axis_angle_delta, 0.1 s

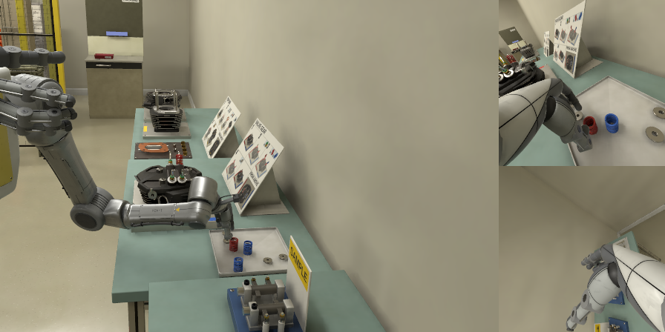R 529 -142 673, 67 74 -5, 66 -63 -40, 104, tips 9 -10 133, 25 112 135, 7 113 135, -11 113 131. L 435 621 64, 28 14 -95, 35 -93 -3, 20, tips 16 -26 122, 17 -75 123, 7 -47 80, -11 -44 71. Base. Camera 989 -608 790, -36 87 -35, 92 40 5

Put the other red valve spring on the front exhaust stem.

right position: -0.1 0.0 0.0; rotation: 0.15 -0.91 0.39 0.1
left position: 0.1 -0.1 -1.1; rotation: -0.57 -0.69 -0.44 0.3; gripper: 1.9; thumb: 0.0 0.0 0.0; index: 0.0 0.0 0.0; middle: 0.0 0.0 -0.1; ring: 0.0 0.0 -0.1
base: 0.0 0.0 0.0
